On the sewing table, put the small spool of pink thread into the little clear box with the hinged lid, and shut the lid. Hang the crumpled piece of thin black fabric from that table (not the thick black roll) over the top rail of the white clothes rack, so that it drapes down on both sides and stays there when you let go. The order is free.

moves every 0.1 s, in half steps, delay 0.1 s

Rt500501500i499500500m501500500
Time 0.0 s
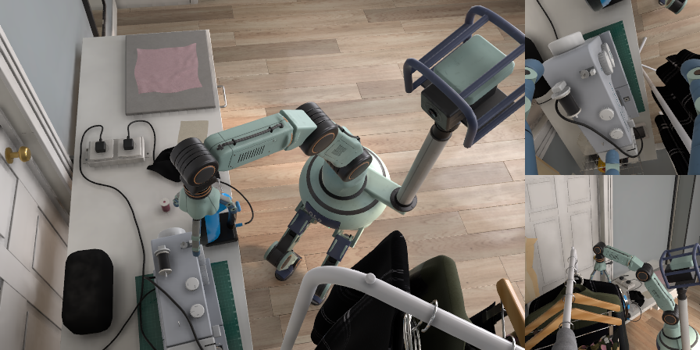C556 R474756386500600500581500441142t500418647i571541647m429541647e540725435

R490502514t500512500i490494500m510494500
R472504536500502500500
R453508564500506500500t500511499i491495499m509495499
R437512587500508500500t500507499i491495499m509495499
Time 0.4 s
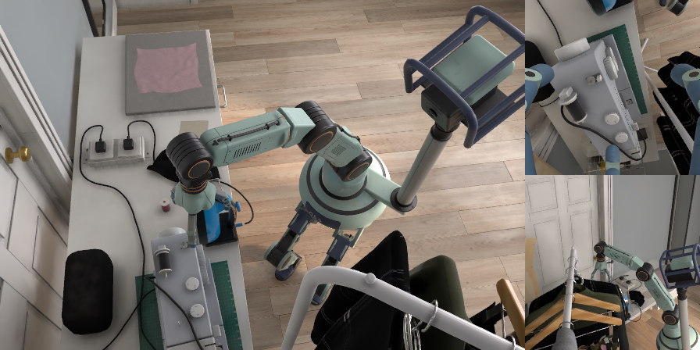C556 R469757394500600500579500439124t500430647i560535647m439535647e538725437

R427514601500508500500t500506500i490495500m510495500
R423514603500508500500t500505500i490494500m510494500
R421518605502510500500t500505500i489494500m511494500
R423522605502510500500t500507500i490494500m510494500
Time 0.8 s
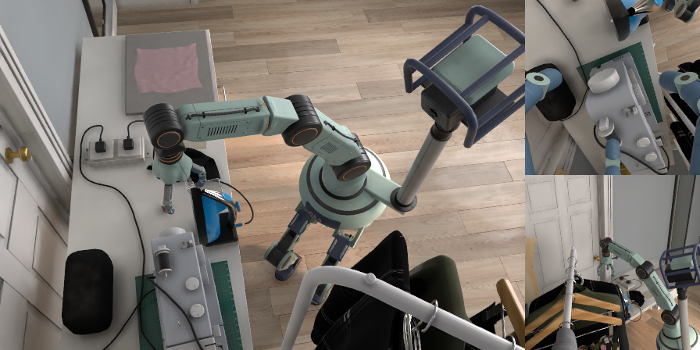C556 R452760416500600499575499434101t500438647i549528647m451528647e529728444

R425532603502508502500t500508500i490494500m510494500
R427542599502508502500t500509500i490494500m510494500
R431558591500508500500t500509500i496497500m504497500
R437574585500506500500t500509500i496497500m504497500
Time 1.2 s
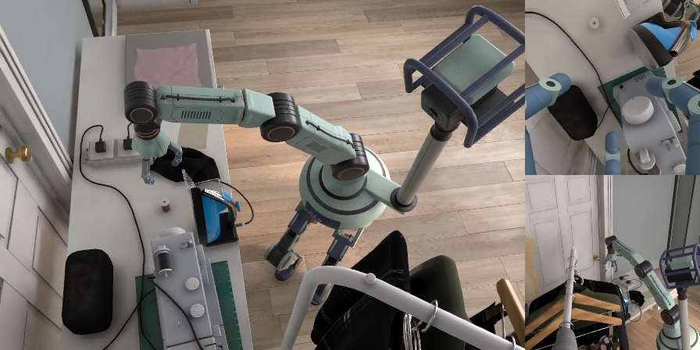C556 R436770438501600499571499430077t500448647i538522647m462522647e517735452

R447588573502506502500t500509500
R457600560502506502500t500503500i493496499m507496499
R464610546t500514497i479488494m521488494
R472616532500502502500t500505499i494497499m506497499
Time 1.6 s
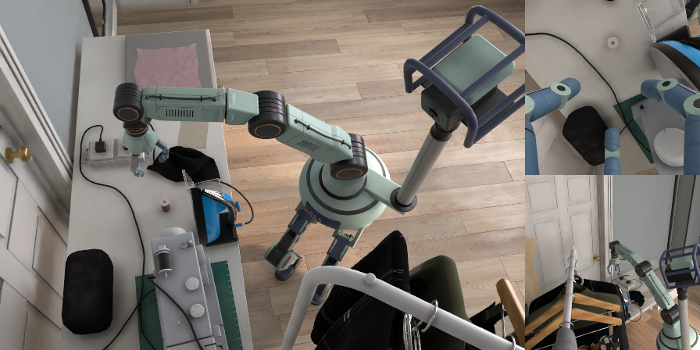C556 R426791451501600500569499427059t500457646i530517645m469517645e512739456

R482622522t500516497i486493496m514493496
R492624512t500497502i511507503m489507503
R496618504502502500500
R498614502t500492502
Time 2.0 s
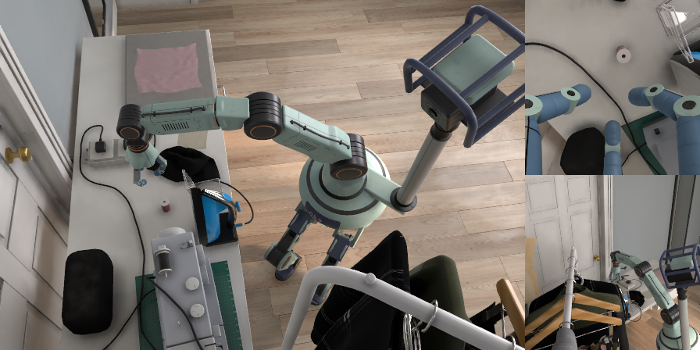C556 R424818455501600500568500426055t500462646i530518646m470518646e510742456

R498592500
R502570500
R502540498
R500516498
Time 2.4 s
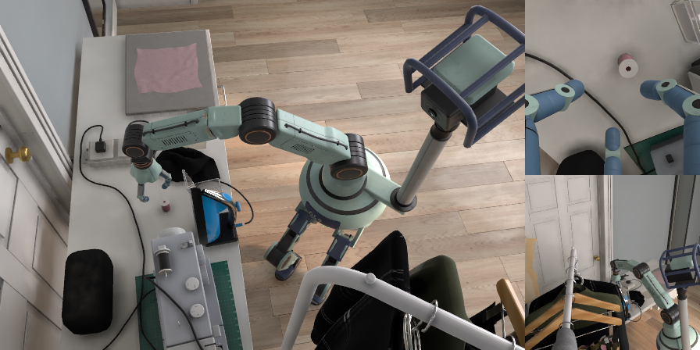C556 R424833455500600500567500426065t500459647i535520647m465520647e507745456

hold
hold
R502502502t500501500i499499500m501499500
R508518502t500505500i496497500m504497500
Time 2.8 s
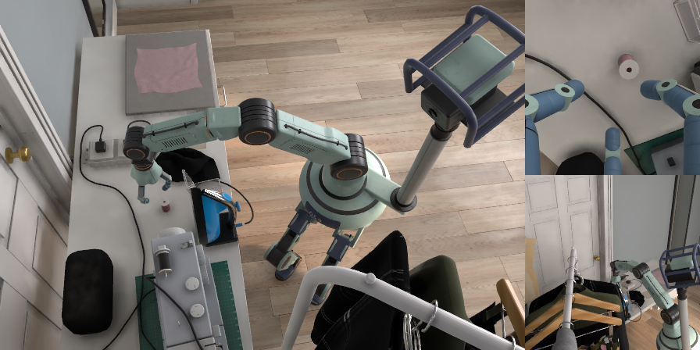C556 R424834455500600500567500426065t500459647i535520647m465520647e507745456

R516538502
R524554502t500505500i496497500m504497500
R526560502t500505500i496498500m504498500
R524562504t500505500i496498500m504498500
